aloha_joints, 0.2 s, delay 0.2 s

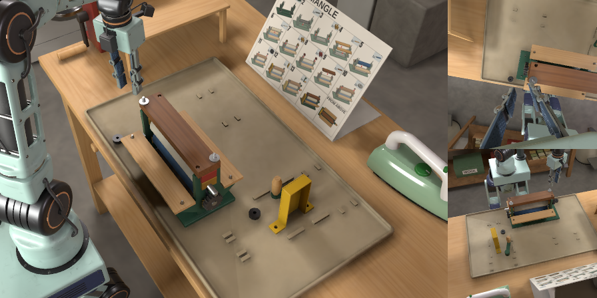R joints -36 5 1 109 0 66 12, 350 239 251, 1 0 -100, 43 -90 0, 34. Torso joints 368. Base. Camera -9 -695 1112, 37 55 -75, 83 -56 0
[-0.624, 0.082, 0.021, 1.898, -0.004, 1.156, 0.205, 0.25, 0.368, 0.000, 0.000, 0.000]

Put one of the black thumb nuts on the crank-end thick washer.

[-0.716, 0.177, 0.063, 1.981, -0.010, 0.989, 0.635, 0.25, 0.368, 0.000, 0.000, 0.000]
